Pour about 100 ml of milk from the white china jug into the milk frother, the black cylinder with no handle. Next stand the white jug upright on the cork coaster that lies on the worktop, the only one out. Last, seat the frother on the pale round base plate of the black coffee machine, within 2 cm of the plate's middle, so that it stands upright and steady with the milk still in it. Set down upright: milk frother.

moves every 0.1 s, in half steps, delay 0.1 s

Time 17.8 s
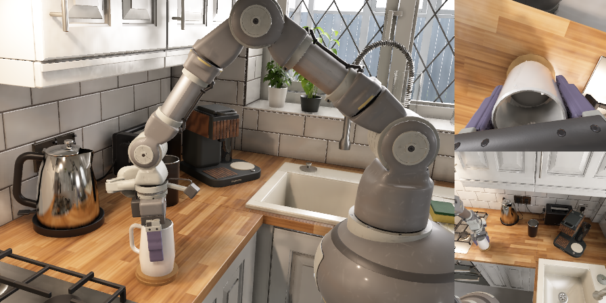C516 R468625477508600501510500401077e516500472

hold
R502498501
hold
hold
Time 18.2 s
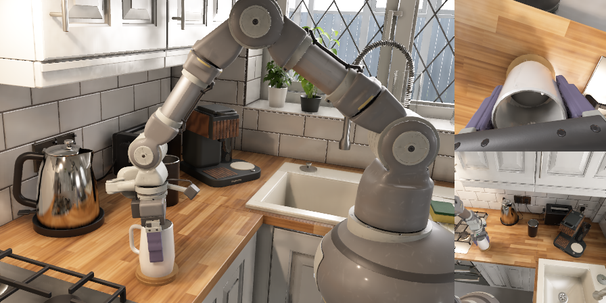C516 R468625477508600501510500401077e516500472

R501500503
hold
hold
hold
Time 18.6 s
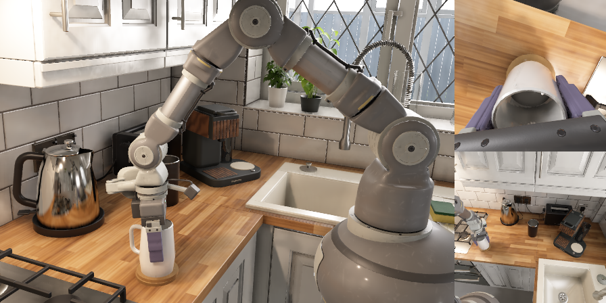C516 R468625477508600501510500401077e516500472

hold
hold
R500498500
hold
